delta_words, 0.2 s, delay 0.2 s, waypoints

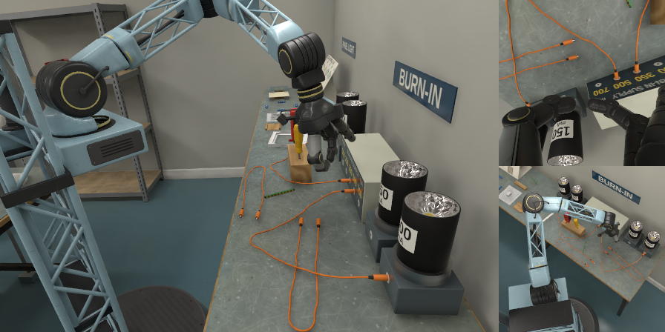R 174 362 743, 23 97 -4, 50 -8 86, 18, tips 0 -22 158, 30 125 157, 0 19 160, -30 125 157. Base. Camera 547, -4 43 90, 100 8 0

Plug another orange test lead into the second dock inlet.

R left 47 down 5 away 31 cw 17 tipleft 1 open 1t500500501i500500500m500501500r500500500 B500500500
